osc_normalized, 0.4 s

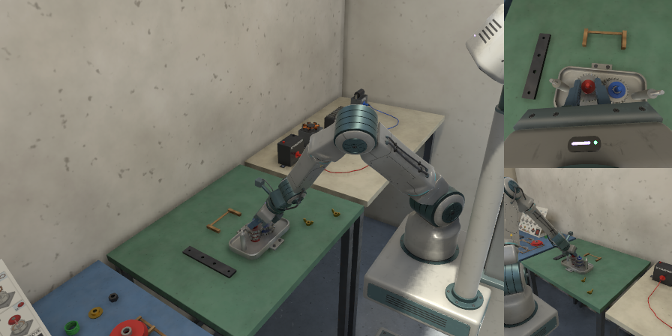R 582 185 85, 65 11 -75, 17 -99 1, 26. Base. Camera -165 1069 970, 55 -66 -50, -79 -60 -7

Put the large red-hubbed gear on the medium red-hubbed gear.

[0.000, 0.000, 0.000, 0.000, 0.000, 0.000, 0.26, 0.000, 0.000, 0.000]
